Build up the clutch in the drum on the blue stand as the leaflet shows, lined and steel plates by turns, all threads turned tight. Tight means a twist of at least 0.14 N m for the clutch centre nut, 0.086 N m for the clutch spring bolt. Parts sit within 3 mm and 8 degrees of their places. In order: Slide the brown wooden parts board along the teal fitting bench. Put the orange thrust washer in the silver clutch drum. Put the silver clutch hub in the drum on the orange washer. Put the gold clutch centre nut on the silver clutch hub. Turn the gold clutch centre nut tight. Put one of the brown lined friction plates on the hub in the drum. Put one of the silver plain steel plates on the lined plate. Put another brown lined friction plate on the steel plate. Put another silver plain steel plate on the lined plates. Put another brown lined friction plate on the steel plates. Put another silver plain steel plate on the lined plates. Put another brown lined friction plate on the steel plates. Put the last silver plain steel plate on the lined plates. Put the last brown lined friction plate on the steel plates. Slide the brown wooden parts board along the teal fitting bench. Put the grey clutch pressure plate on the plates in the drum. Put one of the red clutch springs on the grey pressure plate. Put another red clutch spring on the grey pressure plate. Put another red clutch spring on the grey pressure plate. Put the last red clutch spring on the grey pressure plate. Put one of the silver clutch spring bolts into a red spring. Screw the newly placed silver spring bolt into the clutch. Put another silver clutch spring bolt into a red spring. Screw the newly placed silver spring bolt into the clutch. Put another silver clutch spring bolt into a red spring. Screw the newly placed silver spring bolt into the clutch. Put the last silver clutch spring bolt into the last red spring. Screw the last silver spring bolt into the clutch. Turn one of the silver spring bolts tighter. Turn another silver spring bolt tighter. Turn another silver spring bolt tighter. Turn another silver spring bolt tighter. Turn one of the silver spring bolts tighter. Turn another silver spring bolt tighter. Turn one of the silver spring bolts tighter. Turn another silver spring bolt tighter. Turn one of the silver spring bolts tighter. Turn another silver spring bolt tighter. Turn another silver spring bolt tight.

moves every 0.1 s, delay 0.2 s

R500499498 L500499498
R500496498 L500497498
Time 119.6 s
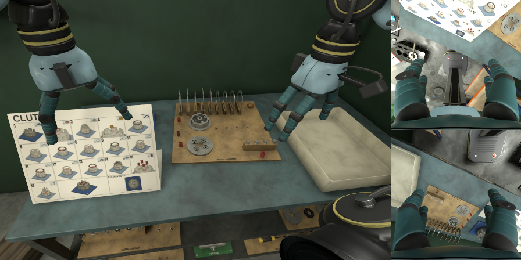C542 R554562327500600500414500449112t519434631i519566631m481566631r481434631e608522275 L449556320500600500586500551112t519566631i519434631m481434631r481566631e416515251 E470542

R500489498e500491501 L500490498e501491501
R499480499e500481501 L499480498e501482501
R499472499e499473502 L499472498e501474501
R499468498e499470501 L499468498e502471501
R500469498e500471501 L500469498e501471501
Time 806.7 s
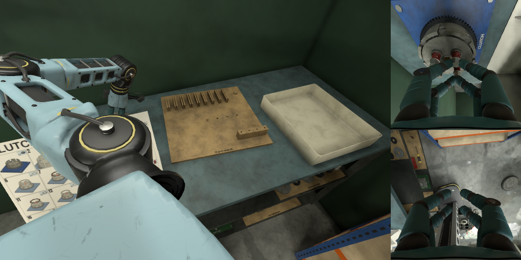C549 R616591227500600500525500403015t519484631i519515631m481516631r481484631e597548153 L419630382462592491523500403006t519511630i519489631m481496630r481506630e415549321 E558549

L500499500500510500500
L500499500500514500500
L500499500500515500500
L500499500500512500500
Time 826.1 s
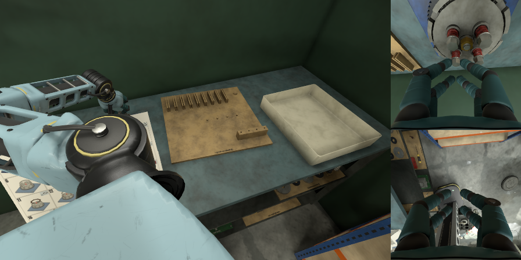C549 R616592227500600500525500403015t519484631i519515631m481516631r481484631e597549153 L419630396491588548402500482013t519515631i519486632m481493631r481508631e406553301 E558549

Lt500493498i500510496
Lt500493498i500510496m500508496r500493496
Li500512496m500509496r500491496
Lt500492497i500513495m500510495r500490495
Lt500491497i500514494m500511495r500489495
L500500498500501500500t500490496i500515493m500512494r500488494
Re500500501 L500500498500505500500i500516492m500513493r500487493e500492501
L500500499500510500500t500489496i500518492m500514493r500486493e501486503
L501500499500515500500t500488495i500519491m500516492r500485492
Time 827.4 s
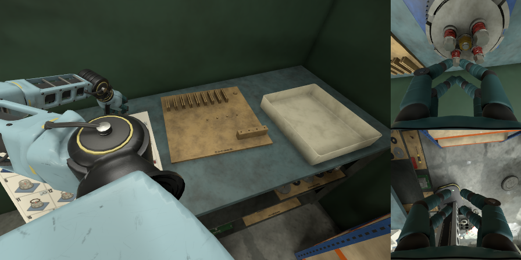C549 R616591227500600500525500403015t519484631i519515631m481516631r481484631e597548153 L420629396499588548400500498007t519512630i519488631m481495630r481506630e407549301 E558549

L500500498500501500500t500485493i500525487m500521488r500479488
Lt500484493i500526486m500522487r500478487
Lt500483492i500527485m500523486r500477486
L500499499500501500500i500528484m500524485r500476485
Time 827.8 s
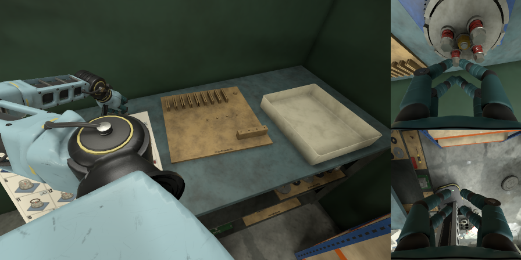C549 R616591227500600500525500403015t519484631i519515631m481516631r481484631e597548153 L420629396500587549400500501007t519512630i519488631m481495630r481505630e406549301 E558549

L500500499500507500500t500482491i500529483m500525484r500475484
L501500498500513500500t500481491i500530482m500526483r500474483
L501500498500518500500t499481490i500531481m500527482r500473482
L501500498500520500500t499480490i500532480m500528481r500472481
L501500498500516500500t499479489i500533479m500529480r500472480
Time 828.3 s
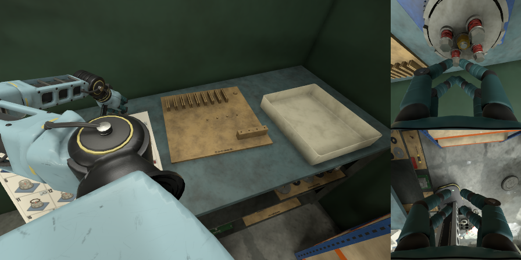C549 R616591227500600500525500403015t519484631i519515631m481516631r481484631e597548153 L420629396504587548400500509007t519512630i519489631m481495630r481505630e406550300 E558549

Li500533478m500529479r500471479
Lt500478488i500534477m500530478r500470478
hold
hold
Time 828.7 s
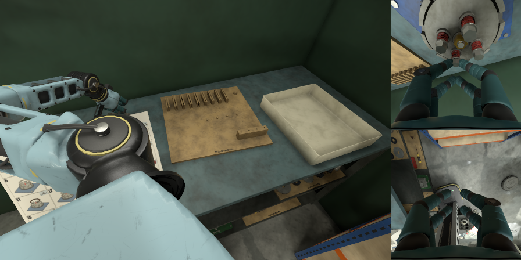C549 R616591227500600500525500403015t519484631i519515631m481516631r481484631e597548153 L421629396512587547403500524006t518511630i519489631m481495630r481505630e406552300 E558549

hold
L500499498500506500500
L500500498500513500500
L501500498500518500500
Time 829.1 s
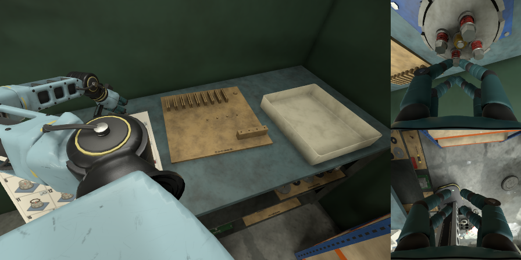C549 R616591227500600500525500403015t519484631i519515631m481516631r481484631e597548153 L421629396513587547403500526006t519511630i519489631m481495630r481505630e406552300 E558549

L501500498501520500500
L501500498501515500500
hold
hold
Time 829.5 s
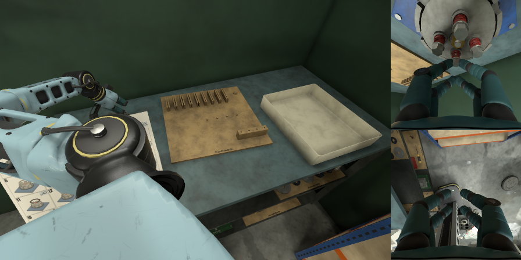C549 R616591227500600500525500403015t519484631i519515631m481516631r481484631e597548153 L422629396521587544410500543006t519511630i519489631m481495630r481505630e406556299 E558549

hold
L499500499500501501500
hold
hold
L500500498500507500500
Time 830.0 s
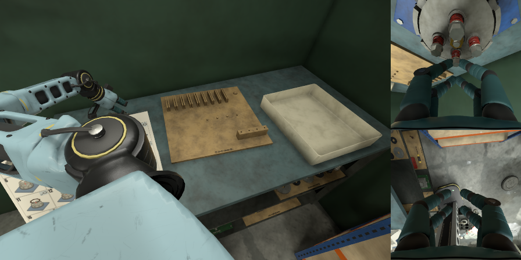C549 R616591227500600500525500403015t519484631i519515631m481516631r481484631e597548153 L422629396523587543411500546006t519511630i519489631m481495630r481505630e406556300 E558549

L500500498500514500500
L501500498500520500500
L501500498500522500500
L500499498500517500500
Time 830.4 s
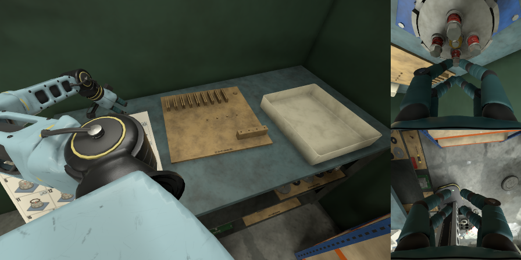C549 R615591227500600500525500403015t519484631i519515631m481516631r481484631e597548153 L422629395528587540418500558006t519511630i519489631m481495630r481505630e406558300 E558549

Le502510503
hold
hold
hold
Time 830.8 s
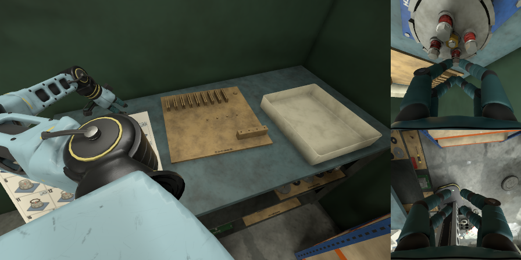C549 R615591227500600500525500403015t519484631i519515631m481516631r481484631e597548153 L422629395533587536425500567006t519511630i519489631m481495630r481505630e407561301 E558549

hold
L499500498500505501500
L500500498500509501500
L500500498500510500500
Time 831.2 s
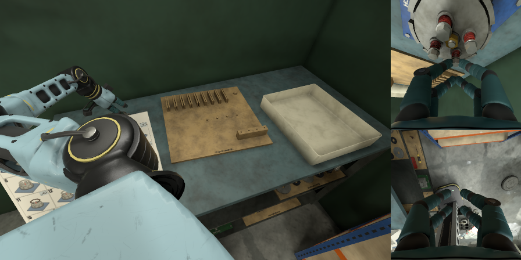C549 R615591227500600500525500403015t519484631i519515631m481516631r481484631e597548153 L422629395533587536426500568006t519511630i519489631m481495630r481505630e407562302 E558549

hold
Li501535476
hold
hold
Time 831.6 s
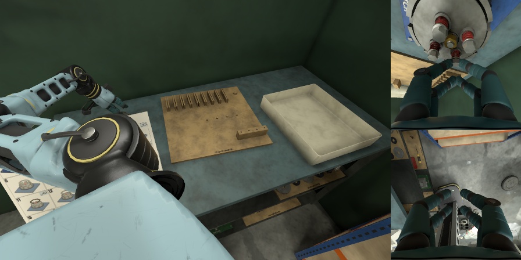C549 R615591227500600500525500403015t519484631i519515631m481516631r481484631e597548153 L423629395536587533432501573006t519511630i519489631m481495630r481505630e408562303 E558549

hold
L499500498501504501500
L499500498501509501500
L500500498500512500500
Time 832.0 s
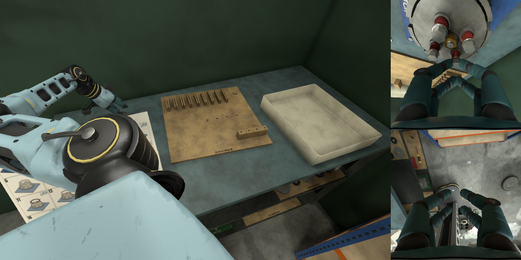C549 R615591227500600500525500403015t519484631i519515631m481516631r481484631e597548153 L423629395536587533433500574006t519511630i519489631m481495630r481505630e408563303 E558549

L500500498500513500500
L499500498500510500500
hold
hold
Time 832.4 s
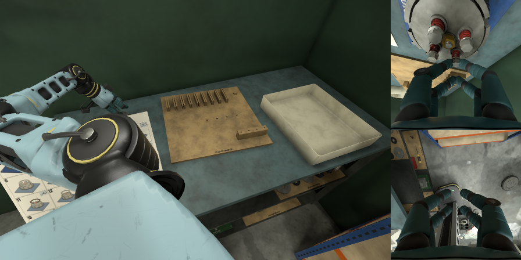C549 R615591227500600500525500403015t519484631i519515631m481516631r481484631e597548153 L423629395540587528442500581006t519511630i519489631m481495630r481505630e408563305 E558549

hold
hold
hold
L499500498500507500500
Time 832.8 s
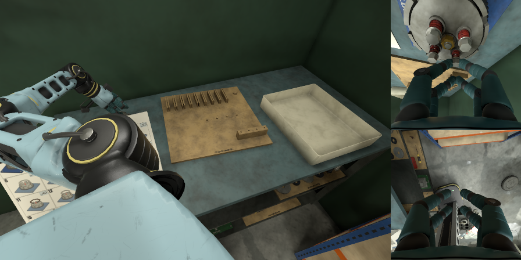C549 R615591227500600500525500403015t519484631i519515631m481516631r481484631e596548153 L423629395540587527444500583006t519511630i519489631m481495630r481505630e409563305 E558549

L500500498500512500500
L500500498500512500500
hold
hold
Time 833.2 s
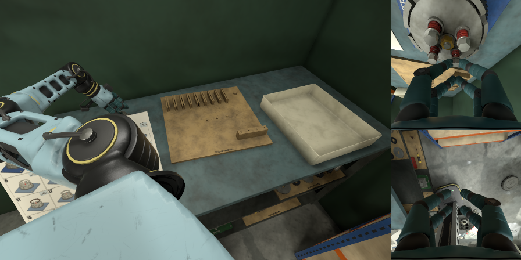C549 R615591227500600500525500403015t519484631i519515631m481516631r481484631e597548153 L423629394543587523452500588006t519511630i519489631m481495630r481505630e409564307 E558549

hold
Lt499479489i501535475
Li501535476
L499500499500501500500i501535476
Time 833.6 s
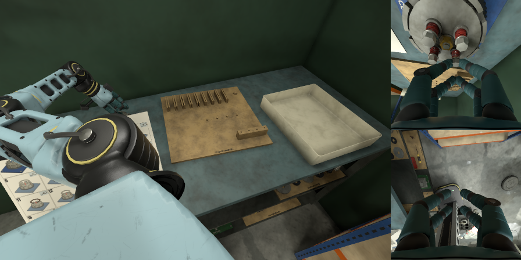C549 R615591227500600500525500403015t519484631i519515631m481516631r481484631e597548153 L423629394543587523453500588006t519511630i519489631m481495630r481505630e410564308 E558549

L499500498500506500500i501535475
L499500498500511500500i501535475
L499500498500511500500i501535475
Li501535475
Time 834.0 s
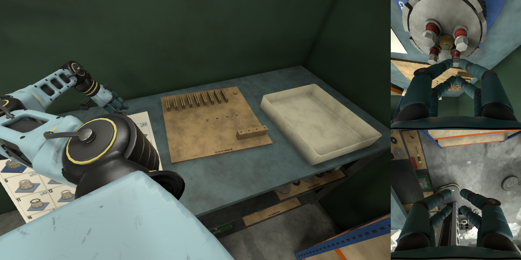C549 R615591227500600500525500403015t519484631i519515631m481516631r481484631e597548153 L423629394544587521457500590006t519511630i519489631m481495630r481505630e410564309 E558549

Li501535475
L499500499501502500500i502535475
Li502535475
Li502535475
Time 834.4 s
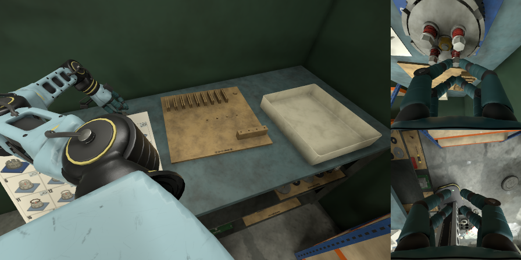C549 R615591227500600500525500403015t519484631i519515631m481516631r481484631e597548153 L423629394545587518463500593006t519511630i519489631m481495630r481505630e411564311 E558549

Lt499484493i501528483m500524485r500476485
L499499499t500494498i501510496m500509496r500491496
Lt500501500i500499500m500499500r500501500
Lt500503500i500497500m500497500r500503500
Lt500505500i500496500m500495500r500505500
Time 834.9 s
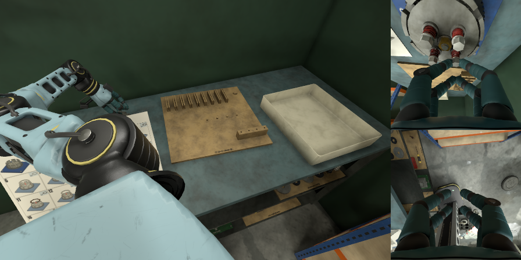C549 R615591227500600500525500403015t519484631i519515631m481516631r481484631e597548153 L423629394545587518463500593009t519512630i519487631m481494630r481506630e411564310 E558549

Lt499507500i500495499m500490500r500510500
L500497499i500495500m500490501
L500488498500502501500t499502501i500497500r500508501
L499479497500505502500
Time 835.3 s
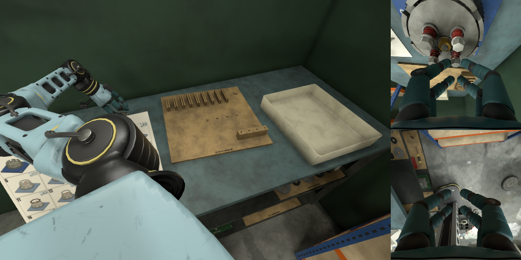C549 R616591227500600500525500403015t519484631i519515631m481516631r481484631e597548153 L423629394545587518463500593022t519519630i519482631m481485631r481515630e411564310 E558549

L497478493500514504500m500498500
L496483490500524507500e502491508
L494491487500532508500m500499500e505495512
L494496487500536508500
